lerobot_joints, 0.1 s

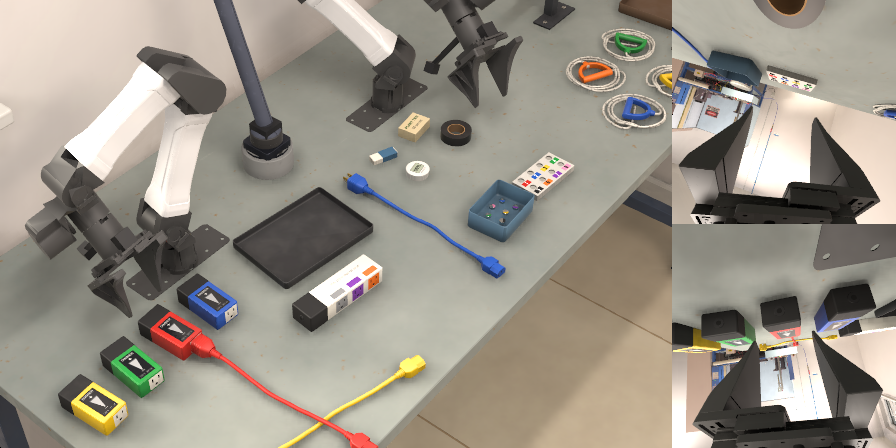R joints -100 -22 141 75 46 -110, 127 -439 63, 72 5 -69, -7 100 0, 68. L joints -28 -46 148 32 55 -20, 287 324 112, 79 -23 -57, 19 97 -13, 75. Camera 1185 -1160 1387, -48 55 -68, 76 65 -2
{"right_j1.pos": -99.9, "right_j2.pos": -21.6, "right_j3.pos": 140.5, "right_j4.pos": 75.4, "right_j5.pos": 45.6, "right_j6.pos": -109.9, "right_grip.pos": 91, "left_j1.pos": -28.2, "left_j2.pos": -46.4, "left_j3.pos": 148.2, "left_j4.pos": 32.2, "left_j5.pos": 54.8, "left_j6.pos": -19.9, "left_grip.pos": 100}

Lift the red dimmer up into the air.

{"right_j1.pos": -98.5, "right_j2.pos": -21.6, "right_j3.pos": 142.6, "right_j4.pos": 72.8, "right_j5.pos": 45.3, "right_j6.pos": -108.6, "right_grip.pos": 91, "left_j1.pos": -28.2, "left_j2.pos": -46.4, "left_j3.pos": 148.2, "left_j4.pos": 32.2, "left_j5.pos": 54.8, "left_j6.pos": -19.9, "left_grip.pos": 100}
